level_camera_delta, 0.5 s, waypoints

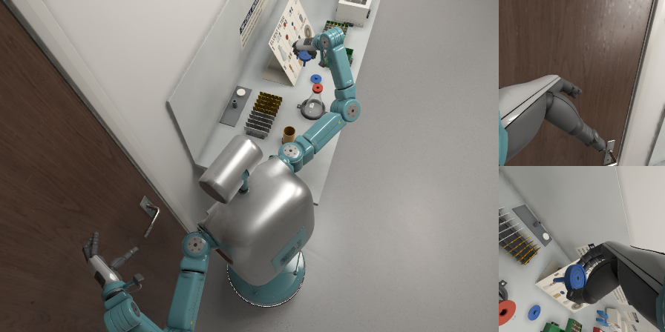R 191 1085 1080, 14 92 36, -89 -4 45, 50, tips 14 14 124, 24 78 125, 7 79 125. L -431 934 228, 3 56 83, 90 34 -26, 96, tips 15 12 123, 21 -106 124, 4 -106 125. Base. Camera 2262, -4 89 45, 100 5 0

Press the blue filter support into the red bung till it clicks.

R570578477500526500485t504530493i498484497m499486496 L500500500 B500500500
